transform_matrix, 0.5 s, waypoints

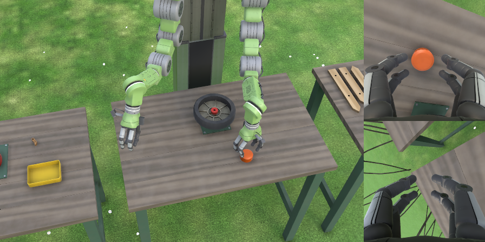R 555 -474 188, 40 -24 -88, -77 43 -47, 28, tips 18 -22 147, 18 22 147, -18 21 147, -18 -22 147. L 610 38 64, 12 -4 -99, 24 -97 7, 63, tips 18 39 146, 18 -39 146, -18 -40 146, -18 39 147. Base. Camera 1602 -488 1593, -62 14 -77, 23 97 0
right matrix: -0.491 -0.771 0.405 0.555 -0.871 0.430 -0.238 -0.474 0.010 -0.469 -0.883 0.188; gripper: 0.028; thumb: 0.018 -0.022 0.147; index: 0.018 0.022 0.147; middle: -0.018 0.021 0.147; ring: -0.018 -0.022 0.147
left matrix: 0.962 0.243 0.121 0.610 0.249 -0.968 -0.038 0.038 0.108 0.067 -0.992 0.064; gripper: 0.063; thumb: 0.018 0.039 0.146; index: 0.018 -0.039 0.146; middle: -0.018 -0.040 0.146; ring: -0.018 0.039 0.147
base: 0.000 0.000 0.000

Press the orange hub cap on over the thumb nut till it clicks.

right matrix: -0.492 -0.771 0.404 0.556 -0.871 0.430 -0.238 -0.475 0.010 -0.469 -0.883 0.188; ring: -0.018 -0.023 0.147
left matrix: 0.968 0.252 0.003 0.611 0.252 -0.968 0.003 0.040 0.004 -0.002 -1.000 0.033; ring: -0.018 0.040 0.147
